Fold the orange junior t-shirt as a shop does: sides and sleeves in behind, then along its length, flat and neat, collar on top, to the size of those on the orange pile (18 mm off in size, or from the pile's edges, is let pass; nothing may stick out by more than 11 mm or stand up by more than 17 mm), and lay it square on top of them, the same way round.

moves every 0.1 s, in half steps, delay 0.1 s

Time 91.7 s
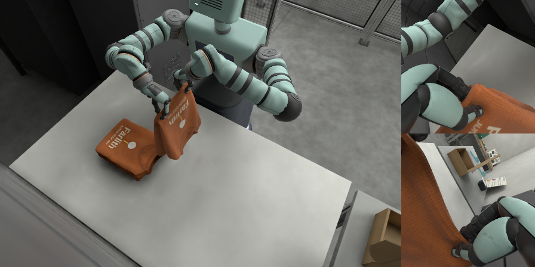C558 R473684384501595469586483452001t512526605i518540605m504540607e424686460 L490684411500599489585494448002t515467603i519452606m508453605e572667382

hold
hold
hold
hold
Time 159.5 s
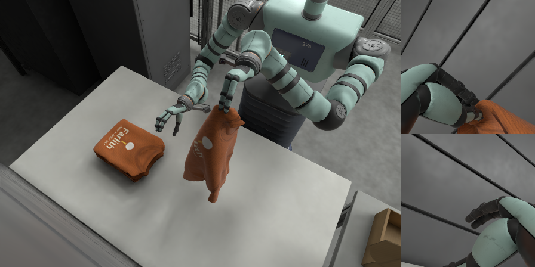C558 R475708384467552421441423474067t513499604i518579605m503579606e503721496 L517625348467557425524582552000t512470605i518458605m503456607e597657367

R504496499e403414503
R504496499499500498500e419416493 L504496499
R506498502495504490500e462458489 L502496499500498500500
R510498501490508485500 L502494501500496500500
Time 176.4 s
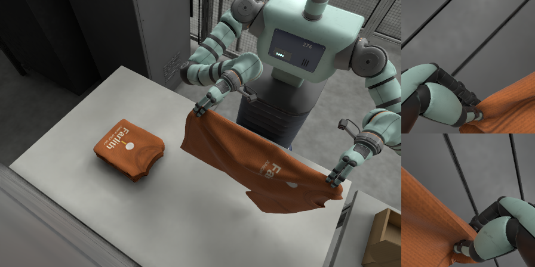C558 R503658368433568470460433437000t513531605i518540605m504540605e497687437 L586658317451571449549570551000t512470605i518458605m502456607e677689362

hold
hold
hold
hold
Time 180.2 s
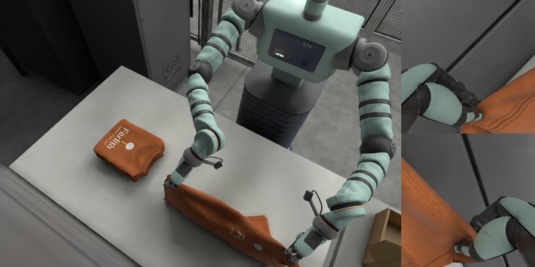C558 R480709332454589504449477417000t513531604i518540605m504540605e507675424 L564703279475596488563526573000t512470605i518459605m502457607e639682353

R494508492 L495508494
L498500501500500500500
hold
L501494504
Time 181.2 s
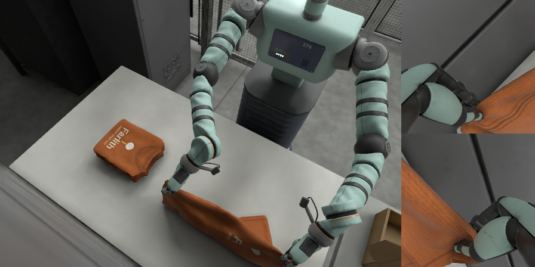C558 R479711330455589505448479417000t513531604i518540605m504540605e510674422 L563705277476597490563524574000t512470605i518459605m502457607e637681353

R510520522 L512522522
R510524522 L514526525502498499500
R512528524502498499500 L514528525
R514528525 L514530525502500499500
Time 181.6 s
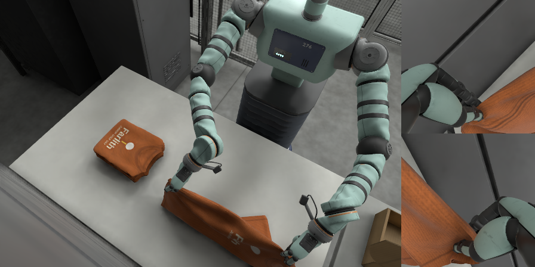C558 R481717334455589505448479417000t513531604i518540605m504540605e506681426 L566711282477597490563523575000t512470605i518459605m502457607e643687355

R512528524502500499500 L515530527504500499500
R512530524505500497500e495514509 L515530527505500497500
R514528525506500495500 L515530525506500495500
R514528523507500496500 L514530525507502496500
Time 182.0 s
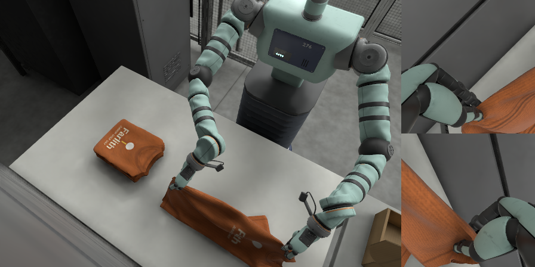C558 R484724338456590507449482416000t513531604i518540605m504540605e504685430 L569719287478597493563520575000t512470605i518459605m502457607e648692357

R510526522510500495500 L512528524507502496500
R511524520511500493500 L512526522510500495500
R509520517508500494500 L511520520510500495500
R508516517507500496500i495474483 L508516517508500494500
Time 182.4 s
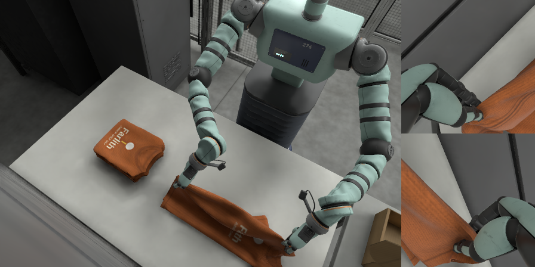C558 R487731342460591513448490415000t513531604i518540605m504540605e505688431 L572726292482598499564512576000t512470605i518459605m502457607e650695358

R505508512505500497500 L505508512
hold
hold
hold
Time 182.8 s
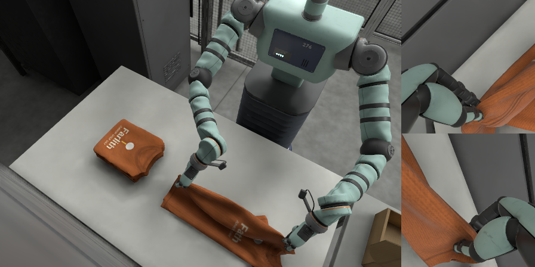C558 R488733344462591516448493415000t513531604i518540605m504540605e505689431 L573728293484599502564509576000t512470605i518459605m502457607e651695359

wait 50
Li496526484
hold
hold
hold
hold
hold
hold
hold
hold
hold
hold
hold
R503504509 L503504509
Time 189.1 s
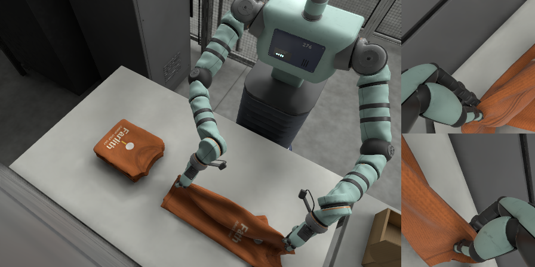C558 R488733344462591516448493415000t513531604i518540605m504540605e505689431 L573728293484599502564509576000t512470605i518459605m502457607e651695359

R506510514498502499500 L508512517499500502500
R509512517496502501500 L511516520497500503500
R511514520495500503500 L512518522495500503500
R512514522493500504500 L512520524493502504500
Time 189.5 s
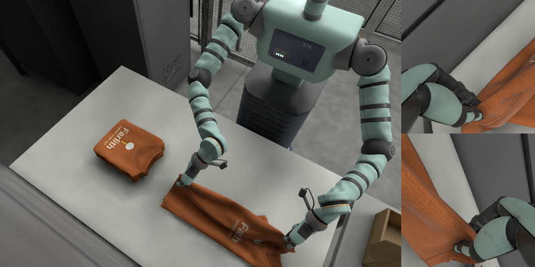C558 R489735346461591515447491416000t513531604i518540605m504540605e504691433 L575731296483598501564511576000t512470605i518459605m502457607e654697360

R512514524490500505500 L514522525489502507500
R512516524487500509500 L513522527485500508500
R512516524483500509500 L515522527482500511500
R512516524480500513500e491524529 L515522527480500513500
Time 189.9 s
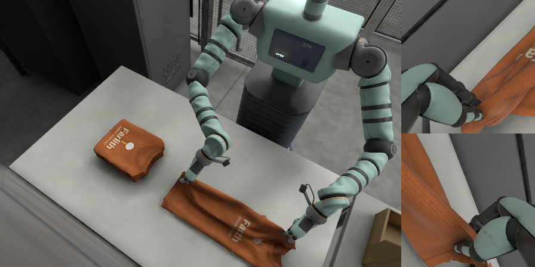C558 R491739350457590508448482417000t513531604i518540605m504540605e502697439 L577736300478597493564520575000t512470605i518459605m502456607e661704366

R514516525477500514500e494524527 L515522527477500514500
R514518525477500514500e498526527 L515520527477500514500
R510516522477500514500 L514520525477500514500
R511516520478500512500 L512520522477500514500
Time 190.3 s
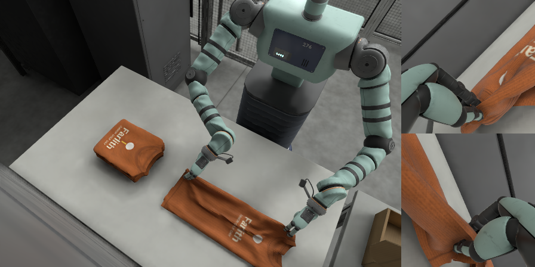C558 R494743354448585493450463421000t513531604i518540605m504540605e501703445 L581741305468592477561538570000t512470605i518459605m502456607e668712375

R511516518480500513500 L512520522480500513500
R508516517482500511500 L511518520480500511500
R506512514485500510500 L508514517483500509500
R503506509490500505500 L503506509
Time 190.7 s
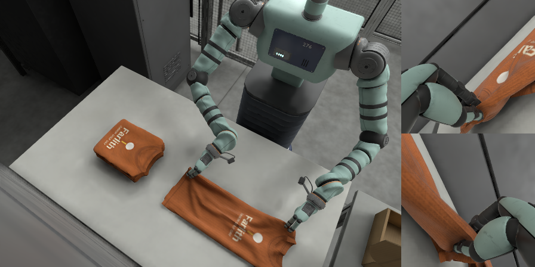C558 R496747358440578480455447428000t513531604i518540605m504540605e502708450 L583746309460584463556554562000t512470605i518459605m502456607e671720386

L501500504497500503500
hold
hold
hold
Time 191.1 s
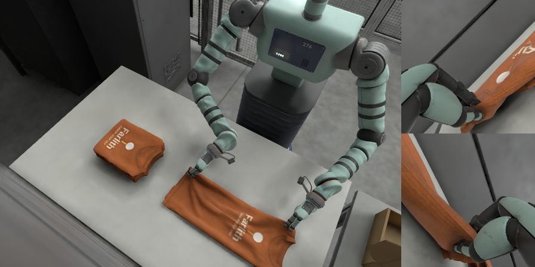C558 R496748358439576477456443431000t513531604i518540605m504540605e503709451 L583747310457581460555559560000t512470605i518459605m502456607e671722389

hold
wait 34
R501500504497500503500 L503500505498498501500
R502502507494500505500 L506502508493498502500
R503504511492500506500 L510504509493500504500
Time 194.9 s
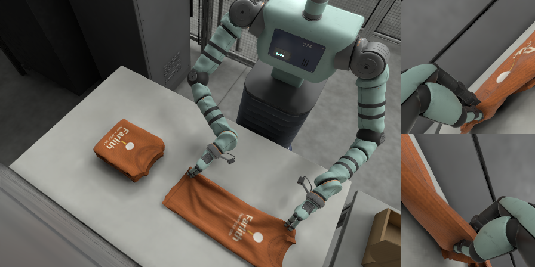C558 R496748358438575477457442431000t513531604i518540605m504540605e503710451 L584747310457581459554559560000t512470605i518459605m502456607e671722390

R505504512492500506500 L509504511493500504500
R505504510492500506500 L509506513491500503500
R505506512490500505500 L507506512490500505500
R507506512490500505500 L507508512492500506500
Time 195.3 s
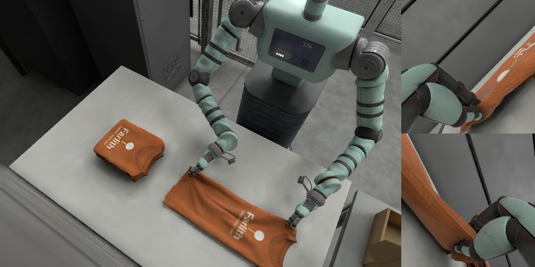C558 R497749360435570473459437434000t512531604i518540605m504540605e504712453 L586749312455577455552564556000t512470605i518459605m502456607e671724394

R507506512493500504500 L507506512493500504500
R505506512494500505500 L507506511493500504500
R503504509494500505500 L505504510494500505500
hold
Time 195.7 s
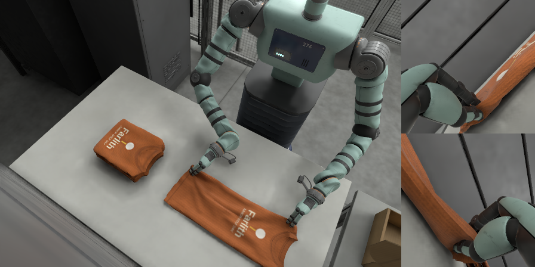C558 R499751362432566468462431439000t512531604i518540605m504540605e506714455 L587751314452572450550570552000t512470605i518459605m502456607e672727400

R501498502
hold
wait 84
R499496504
L501494502
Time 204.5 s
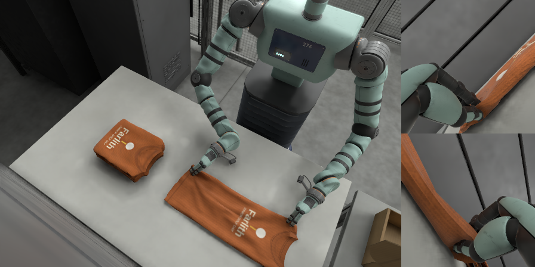C558 R499752363431565468462430439000t512531604i518540605m504540605e506714455 L587751315451571450549570552000t512470605i518459605m502456607e672727400

R500496506 L503494505
R500494506498500499500e494494500 L503494505
R500494506 L503494503
hold
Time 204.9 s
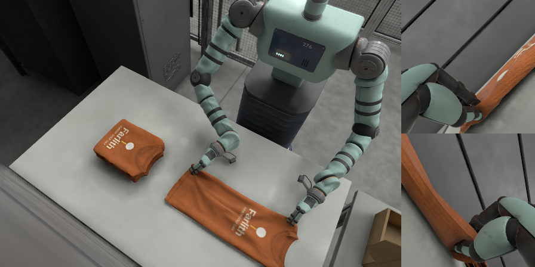C558 R499751363432565468462430440000t512531604i518540605m504540605e505714455 L588751315451571450549570552000t512470605i518459605m502456607e672727400

R501496504 L503496503
R501494504 L503494503
hold
hold
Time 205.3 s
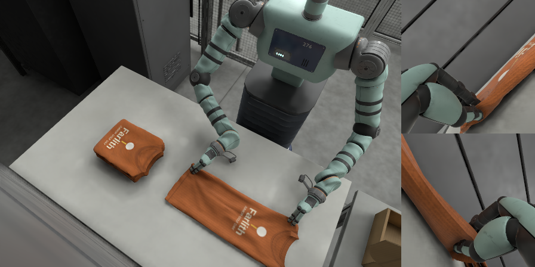C558 R499751364432565467462430440000t512531604i518540605m504540605e505714456 L588750315451571450549570552000t512470605i518459605m502456607e673727400

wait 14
Li496527484
hold
hold
Lm502517489
hold
hold
hold
hold
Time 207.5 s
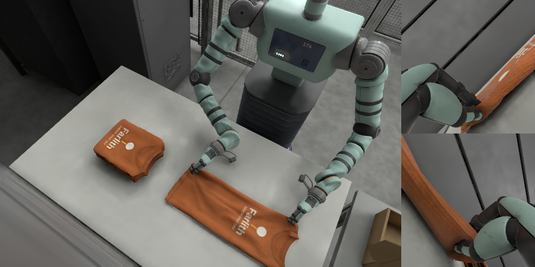C558 R499751364432565467462430440000t512531604i518540605m504540605e505714456 L588750315451571450549570552000t512470605i518459605m504456607e673727400

hold
hold
hold
hold
hold
hold
hold
hold
hold
hold
hold
hold
hold
hold
Ri495475483
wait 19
R500498506501500498500 L503496505
R502498509 L504498507498500499500
R502496509 L506498508
R502496509500498500500 L506496508
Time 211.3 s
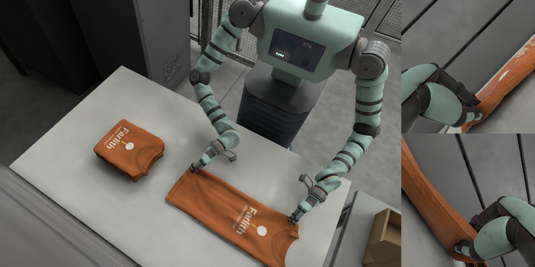C558 R499751365432566468461431439000t512531604i518540605m504540605e505714456 L589750316451571449549570551000t512470605i518459605m504456607e673727401

hold
L501498502
hold
hold
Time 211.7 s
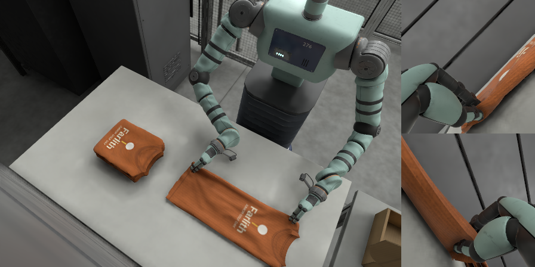C558 R499751365433566467462431439000t512531604i518540605m504540605e504714457 L590750316451571449549570551000t512470605i518459605m504456607e674727402

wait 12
R501498502 L499498504
R502498501 L497500503
R504500501500502500500 L497502503
R504498501 L497500503
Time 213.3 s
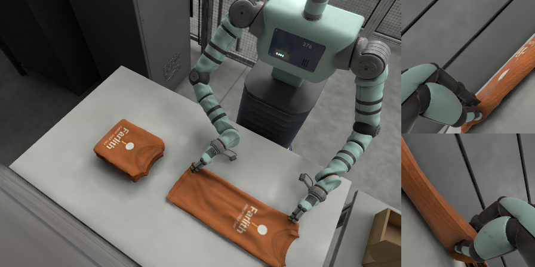C558 R500751365432566467462431439000t512531604i518540605m504540605e504714457 L589751316451571449549570551000t512470605i518459605m504456607e673727402

R502498501 L497498503
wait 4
L501498502
hold
R500496500
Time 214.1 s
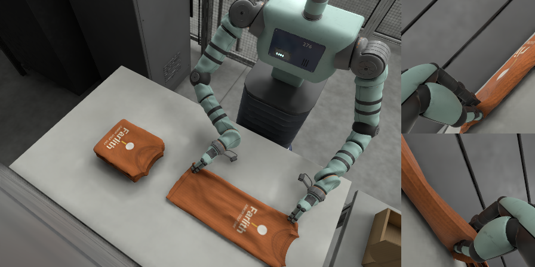C558 R500751365432566468461431439000t512531604i518540605m504540605e505715457 L589751317451571449549570551000t512470605i518459605m504456607e673727402

hold
L499496502
R501498502499500502500
hold
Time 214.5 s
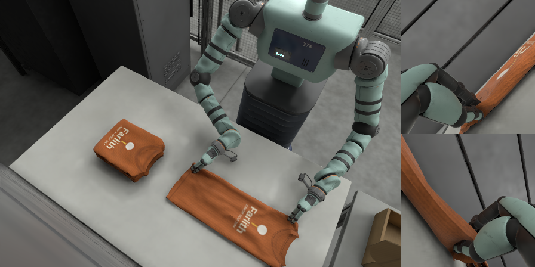C558 R500751365432566468461431439000t512531604i518540605m504540605e505715456 L589751317452571449549570551000t512470605i518459605m504456607e673727402

Rt506538478i495476485m501488492 Lt507459476i496525485m501516490
R499496502t503524489i498489494m500499497 L499496502t504473487i498512493m500505495
R498494499t501497499i500513501m500514500 L500494500t501501498i500488501m500487500
R498494499t500479500i501528501m500530501 L498494499t501521499i500471501m500478499
R498494499t501474500i499526500m500527500 L498494499t501526500i498472500m500480499
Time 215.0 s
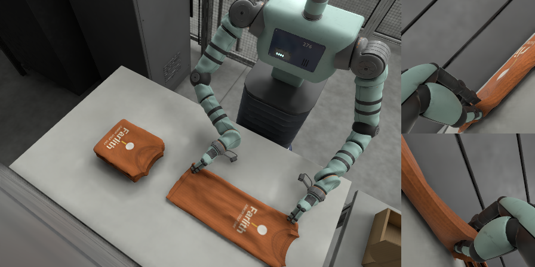C558 R500751365432566468462430439000t512532604i518543605m503544605e505715456 L589751317451571449549570551001t512469604i519456605m503453606e673727402

R498494499i499522499 L498494499m500483499
R498494499t500490500i499509499 L500494500i499493499
Rt500492500i500503500 L500498500502500501500t500512500m500496500
R498496499t501492500 L498498499t499512500
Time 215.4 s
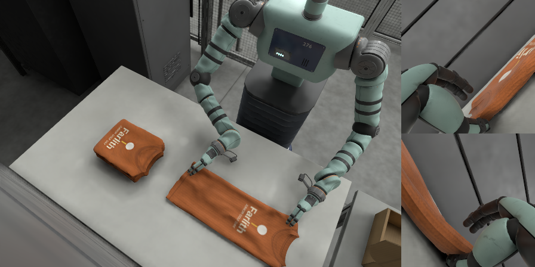C558 R500750364432565468462430439046t512513604i517571605m503571605e505714456 L588750316451571449549570551044t513486604i518429606m503430605e673727401

R498496499t501491500 L498498499500500500500t499512500
R498496499t501491500 L498498499t499512499
R498496499 L499498498t499512499
R498496499t501492500
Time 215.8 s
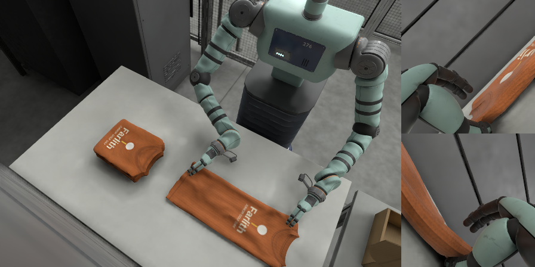C558 R499749364432565468462430439049t512510604i518571605m503571605e505714456 L588749316451571449549570551048t513489604i518429606m503429605e673727400

R498496499 L500498500t499510500
R500496500 Lt499510500
R504496507 L504498507
R510496515 L510498515t498509499
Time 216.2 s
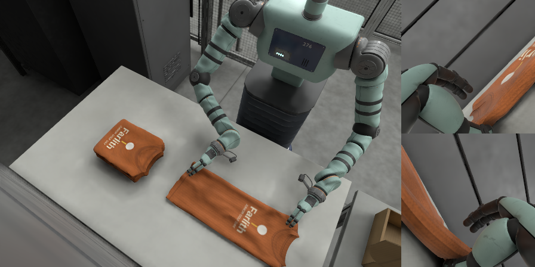C558 R499749363432566468462430439051t513507604i518571605m503571605e505714455 L588749315451571449549570551051t513492604i518429606m503429605e672727400

R514494525 L515496525i500501500
R518494532t501497500 L519496533
R520494537e495508524 L521496535t500506500
R522494538t500502500 L522494538t500504500
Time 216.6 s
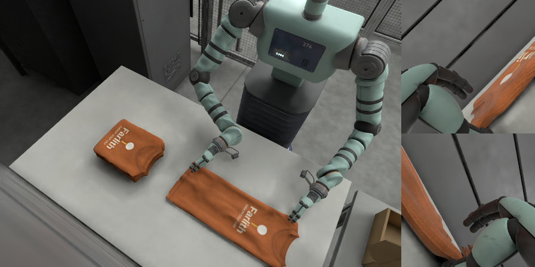C558 R503748369432566468462430439055t513503604i518571605m503571605e504716461 L591748321451571449549570552054t512497604i518430606m503429605e677727406

R521492535t499504500 L522494538t500502500
R518492532t499505500 L519492533t501500500
R514490525 L514492525t501496500
R509492517 L509492517t501494501
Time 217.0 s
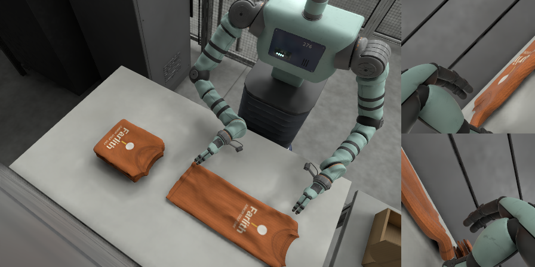C558 R507747375432566468462430439052t513506604i518571605m503571605e504718465 L595747327451571449549570552057t512499604i518430606m503429605e681727412

R503494509
L501496504t500496500
hold
R501498502
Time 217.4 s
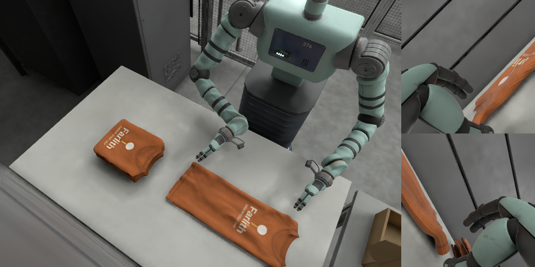C558 R508746377432566468462430439050t513508604i518571605m503571605e505719466 L596746329451571449549570552050t513493605i518430606m503429605e682727414

hold
hold
R497492497504498493500 L502492501501500498500
R489482488511494484500 L502484501503498497500
R486476485516490480500e467470490 L502478501506498495500
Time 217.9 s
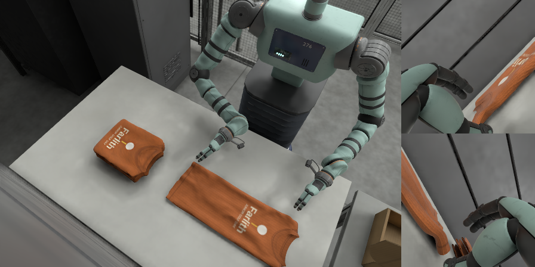C558 R507745377435569469460433437050t513508604i518571605m503571605e503717466 L597746329452572450550570552050t513492604i518430606m503429605e682727413

R486478483517490478500e465468490 L504474501506500493500
R486482483515492477500e472472490 L504472499507500492500
R486484483515492477500e476474491 L504470499509498492500
R486484483516494475500e478472489 L504468499509498492500
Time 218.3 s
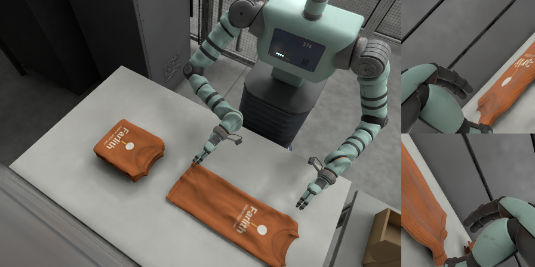C558 R505742373449582474455449427050t513508604i518571606m503571605e496711464 L598741329456577453553564556050t513492604i518430606m503429605e685724410

R486488483516494475500 L502466499509498492500
R486492483513494477500 L505466497509498492500
R488494484514494475500 L505466497509500490500
R486496485514496475500 L505464497509500490500
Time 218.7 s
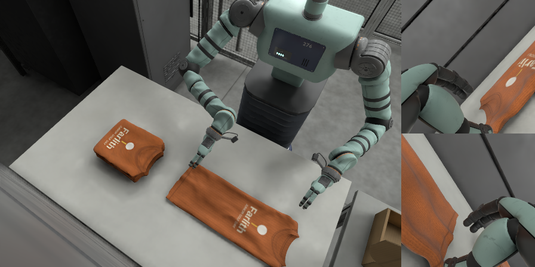C558 R502741369467592482451466420050t513508604i518571606m503571605e492705461 L599734328462582458556557561050t513492604i518430606m503429605e687721404

R486498485514496475500 L505462497509498490500
R486502483514498475500 L503462497509498490500
R488504484514498475500 L503462497511500491500
R489514486514498475500 L503462497512500489500
